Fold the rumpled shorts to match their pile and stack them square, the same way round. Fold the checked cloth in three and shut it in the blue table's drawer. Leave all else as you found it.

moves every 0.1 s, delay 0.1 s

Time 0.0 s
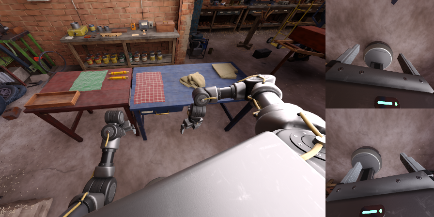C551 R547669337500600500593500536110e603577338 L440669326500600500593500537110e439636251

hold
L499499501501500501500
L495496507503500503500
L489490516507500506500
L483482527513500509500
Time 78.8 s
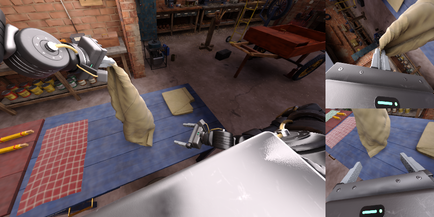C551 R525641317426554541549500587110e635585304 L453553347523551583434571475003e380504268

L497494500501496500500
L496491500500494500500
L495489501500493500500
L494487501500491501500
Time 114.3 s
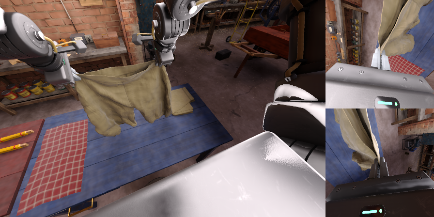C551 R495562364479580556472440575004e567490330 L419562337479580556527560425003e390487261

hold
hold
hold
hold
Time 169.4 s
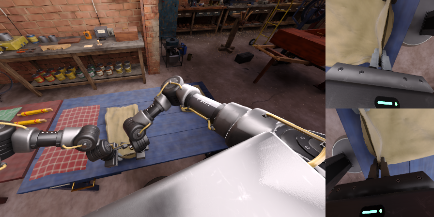C551 R467671301486599507480490598007e515575337 L438670293510599511520509402008e377571279

R499473508 L497473508
R500475507 L498475507
R500478506 L498478506
R500482505 L498482505
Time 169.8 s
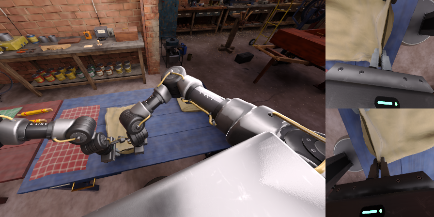C551 R466659304486599507480490598007e515567339 L438659297510599511520508402008e377562280

R500488503 L499488503
R501493502 L499493502
R501498501
hold
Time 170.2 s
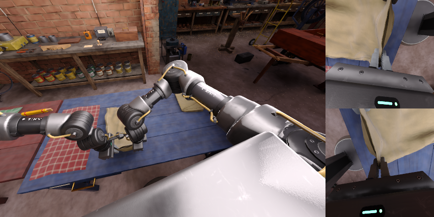C551 R466656305486599507480491598007e515564340 L438655298510599511520508402008e377559281

hold
R500496502501499500500 L498496502501500501500
R499490505502499500500 L498490505502500501500
R499483508503499500500 L497483508503500501500
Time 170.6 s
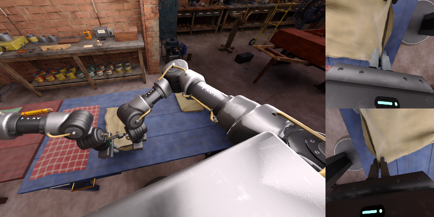C552 R466654306486599508479489597007e515563340 L437653299509599512520510403008e377558281

R498479510503500501500e497472501 L496479511503499501500
R498475512504500501500e495462500 L496475514504499501500
R497472514504499501500e498464500 L495471516504499501500
R497471515504499500500 L495471515504499502500
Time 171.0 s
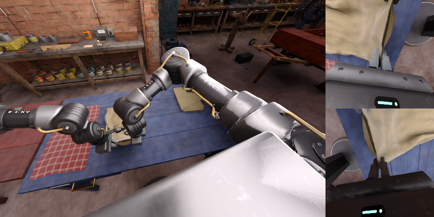C551 R464642312484598513479483596007e514549341 L435641305508598518521516404008e376549281

R498470515504499501500 L496471516504499502500e502473500
R499470516505499501500e503470499 L497471516505499501500e503473499
R499471516505499501500e501462496 L497470516505499501500e502475497
R498470515505499500500e502462495 L496470516505499501500
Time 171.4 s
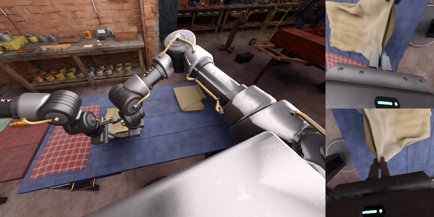C552 R463630319482596520478477595007e515537340 L434630312506597524522522405008e376539280

R498470515504499500500e505469496 L496470516504499502500
R498471516504499501500 L497470516504499502500
R499471517505499501500 L498470517505499501500
R500471516505499501500 L498471517505499501500
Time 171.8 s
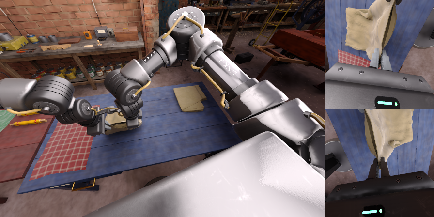C552 R462620324481595524477472593007e518526339 L434619317505596529523527406008e377530278

R499470516505499501500 L497471516505499501500
R499470516505499501500 L497471515504499502500
R499471516505499501500 L498471516505499502500
R499471517504499501500 L498470517505498502500
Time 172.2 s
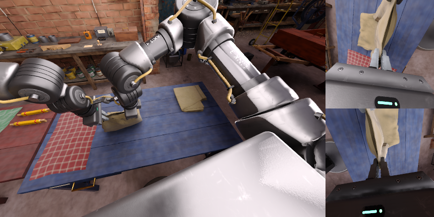C551 R462607331479593530476465591007e523517338 L433607324503594535523533409008e379523277

R499471519504499501500 L498470518505498502500
R499470520505499501500e512479495 L498470519505498501500e507480496
R500471521505499501500 L499471519505498501500
R499470522505498501500 L499470520505498502500
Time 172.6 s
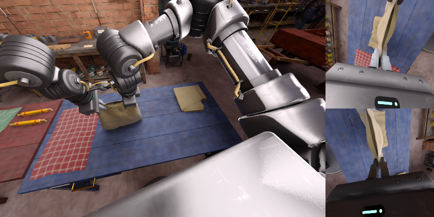C551 R461594340477590536475459588007e528509337 L432594333500591542525540412008e381515275

R500471521505498501500 L499471519505498502500
R501471521505498502500 L500471519505498502500
R501471520505498502500 L501471518505498502500
R502471518505499501500 L502471516505499502500
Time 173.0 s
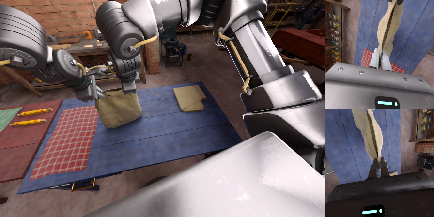C552 R461582348474587541474453584007e534504336 L432582340497588547526546415008e385509275

R504470515506499501500e512482492 L503471513505499501500
R505471511505498501500e513477489 L503471510505498501500
R506471507505498501500e514474486 L505470507505498502500e513480495
R508470503504498501500e515477487 L507470502504498502500e516474492
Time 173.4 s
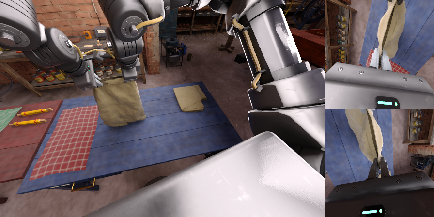C552 R463570353472584546473447580007e539495332 L435570344495585553527552419008e389502274

R510471500503498501500e517481489 L509470499503497502500e517471489
R512470496503498501500 L511470495503497501500e517472489
R513472493503498501500 L512472491503498501500e517472486
R513474491503498501500 L512474488503498501500e518472484
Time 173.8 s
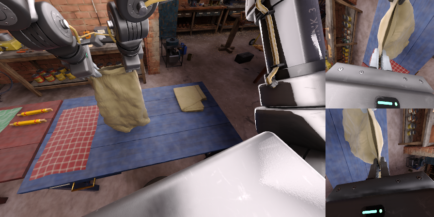C552 R466560351469582548471444578007e546488327 L438560342492583555529555422008e395491269

R512477490503498501500 L512476487503498501500e517476485
R511481491 L510481489502498501500
R508486493 L507486492
R504493497501500500500 L503493496501499501500
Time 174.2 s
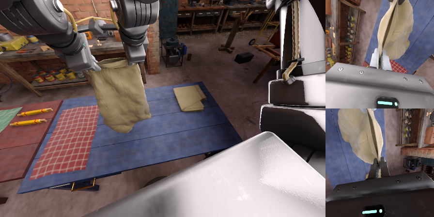C551 R471551348467580550471441576007e551483324 L443551338490581558530558424008e400483265

R501498499
hold
hold
hold
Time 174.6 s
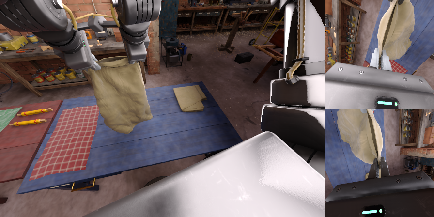C552 R471551348467580550471441575007e552483323 L443551338490581558530558424008e401483264

L500499499
hold
hold
hold
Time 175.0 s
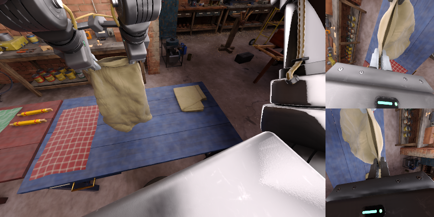C551 R471551348467580550471441575007e552483324 L443551338490581558530558424008e401483264

hold
hold
hold
hold
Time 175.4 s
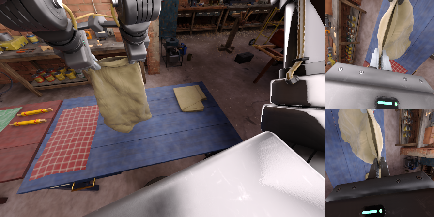C551 R471551348467580550471441575007e552483324 L443551338490581558530558424008e401483264

hold
hold
hold
hold
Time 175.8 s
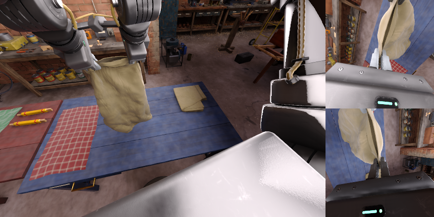C552 R471551348467580550471441575007e552483323 L443551338490581558530558424008e401483264

hold
hold
hold
hold
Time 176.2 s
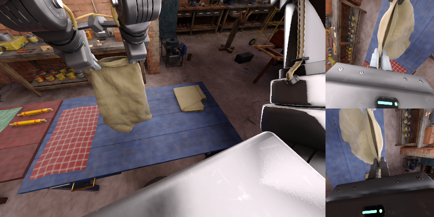C551 R471551348467580550471441575007e552483324 L443551338490581558530558424008e401483264

hold
hold
hold
hold
hold
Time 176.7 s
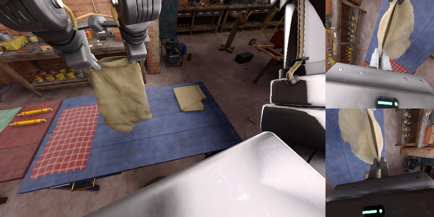C551 R471551348467580550471441575007e552483324 L443551338490581558530558424008e401483264

hold
B500500497
B500500493
B500500486
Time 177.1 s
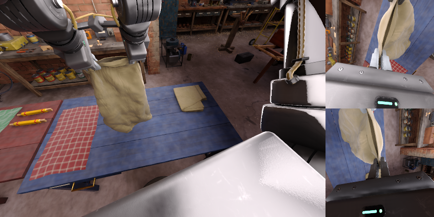C551 R471551348467580550471441575007e552483324 L443551338490581558530558424008e401483264

B500500480
R502500500 L501500500 B500500474
B500500468
R502500500 L500500500500500500500 B500500463
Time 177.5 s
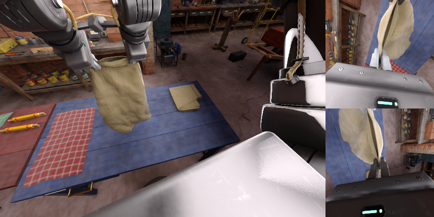C551 R471551348467580550471441575007e552483324 L443551338490581558530558424008e402483264

L500500500 B500500458
B500500453
B500500448
L500499500 B500500443
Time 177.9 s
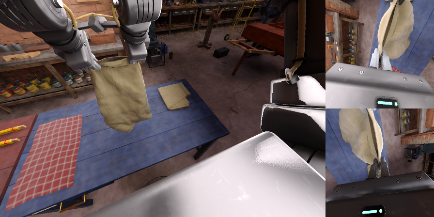C551 R471551348467580550471441575007e552483324 L444551338490581558530558424008e401483264

B500500439
R502500500 B500500435
B500500430
B500500427
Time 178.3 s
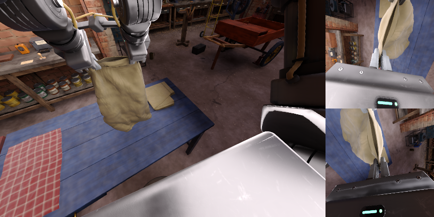C552 R471551348467580550470441575007e552483324 L444551338490581558530558424008e401483264

L501500499 B500500425
B500500422
B500500420
R501499499 B500500416
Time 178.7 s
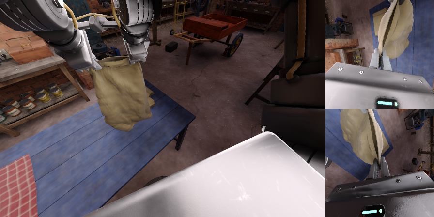C552 R471551348467580550470441575007e552483324 L444551338490581558530558424008e402483264

B500500415
B500500414
B500500415
B500500413
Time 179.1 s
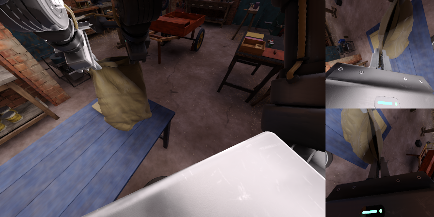C552 R471551348467580550471441575007e556483322 L444551338490581558530558424008e403483267

L499499499 B500500412
B500500414
B500500413
B500500415
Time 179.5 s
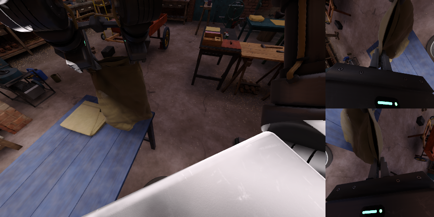C552 R471551348467580550470441575007e556483322 L444551338490581558530558424008e403483268

B500500416
B500500420
B500500421
B500500425
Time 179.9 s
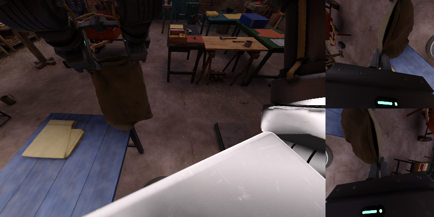C552 R471551348467580550471441575007e552483323 L444551338490581558530558424007e401483264

B500500427
B500500431
B500500436
B500500439
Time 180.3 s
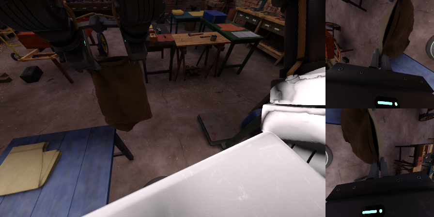C552 R471551348467580550471441575007e555483322 L444551338490581558530558424007e402483267

B500500443
B500500448
B500500453
L499500499 B500500458
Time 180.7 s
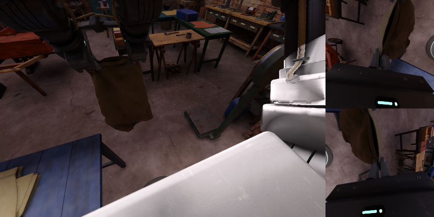C552 R471551348467580550470441575007e554483323 L444551338490581558530558424007e402483266

R499499500 B500500464
L498499499 B500500469
R499500499 B500500475
B500500481
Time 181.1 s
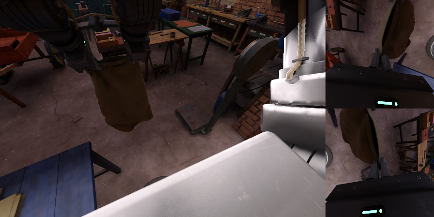C552 R471551348467580550471441575007e553483323 L443551338490581558530558424007e401483265

L499500498 B500500487
R499499499500500500500 B500500493
hold
hold
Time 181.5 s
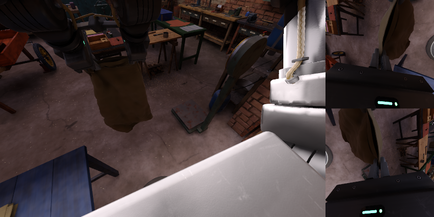C552 R471551348467580550470441575007e552483324 L443551338490581558530558424007e401483264

hold
hold
L500499500
hold
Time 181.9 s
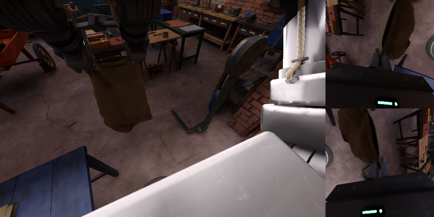C551 R471551348467580550470441575007e552483324 L443551338490581558530558424007e401483264

hold
hold
hold
hold
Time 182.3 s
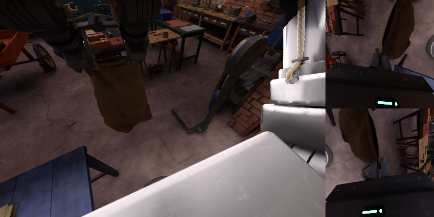C551 R471551348467580550470441575007e552483324 L443551338490581558530558424007e401483264

hold
hold
hold
hold
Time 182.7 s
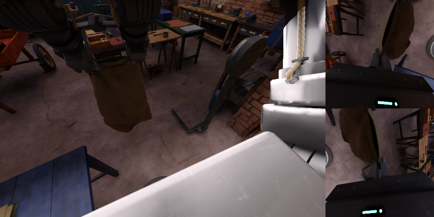C552 R471551348467580550470441575007e552483324 L443551338490581558530558424007e401483264

hold
hold
hold
hold
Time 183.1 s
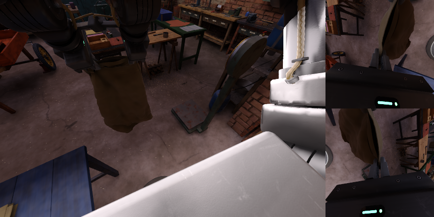C551 R471551348467580550470441575007e552483324 L443551338490581558530558424007e401483264

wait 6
B501500500
B505500500
R500500500 B513500500
B521500500
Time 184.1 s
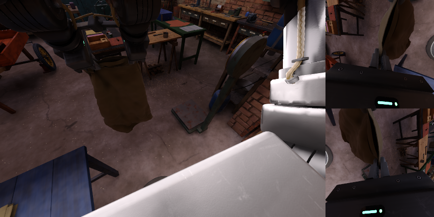C551 R471551348467580550470441575007e551483325 L443551338490581558530558424007e401483265

B529500500
B537500500
B544500500
B550500500
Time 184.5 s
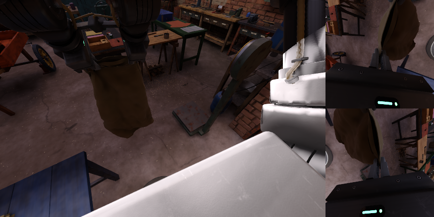C551 R471551348467580550470441575007e551483326 L443551338490581558530558424007e400483267

B556500500
B561500500
B565500500
B568500500
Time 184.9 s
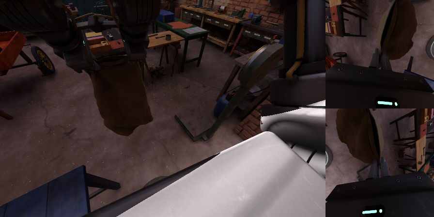C551 R471551348467580550470441575007e550483328 L443551338490581558530558424007e399483268

B571500500
B573500500
B572500500
B571500500
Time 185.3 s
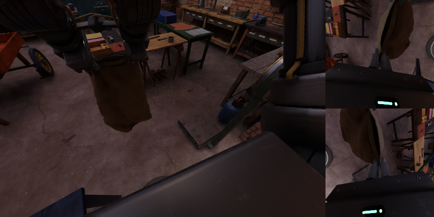C551 R471551348467580550470441575007e550483327 L443551338490581558530558424007e400483268

B569500500
B569500500
B564500500
B561500500
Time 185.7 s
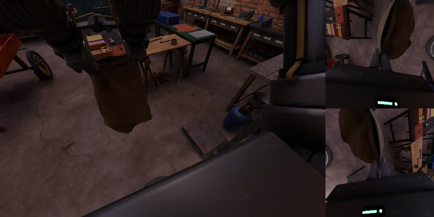C552 R471551348467580550470441575007e551483327 L443551338490581558530558424007e400483267

B555500500
B550500500
B542500500
B536500500
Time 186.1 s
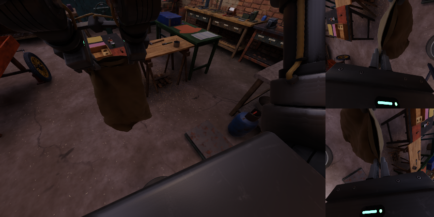C552 R471551348467580550470441575007e552483323 L443551338490581558530558424007e401483263

B529500500
B521500500
B513500500
B505500501
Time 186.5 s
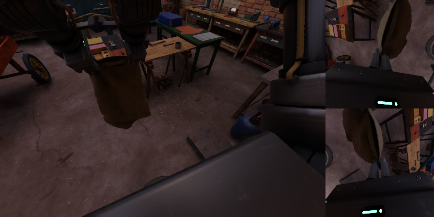C552 R471552347467580550470441575007e552483323 L443551338490581558530558424007e401483263

B503500504
B506500509
B511500516
B516500523
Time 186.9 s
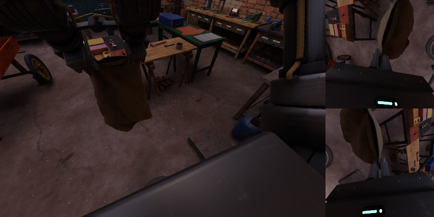C551 R471551348467580550470441575007e551483325 L443551338490581558530558424007e400483265

R497502504 B521501529
B525501535
L498500499 B529501540
R499499498 B533501545
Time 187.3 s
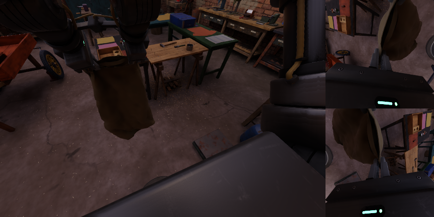C552 R471551348467580550470441575007e552483324 L443551338490581558530558424007e401483264

L499499499 B537502551
B540502556
B544503561
B548503565
